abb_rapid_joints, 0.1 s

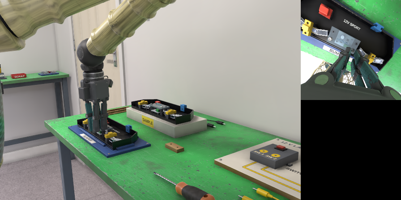R joints 114 23 61 133 94 61 93, 466 28 58, 0 0 -100, 19 -98 0, 13. Torso joints 588. Camera 107 -867 350, 52 83 -22, 84 -54 -4
MoveAbsJ [113.6,22.6,61.0,132.8,93.7,61.4,92.7], vmax, fine, tool0;
g_MoveTo 12.7;
Set_torso [588.2];

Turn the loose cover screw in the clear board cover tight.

MoveAbsJ [112.8,24.0,61.4,132.9,93.2,62.4,66.9], vmax, fine, tool0;
g_MoveTo 22.6;
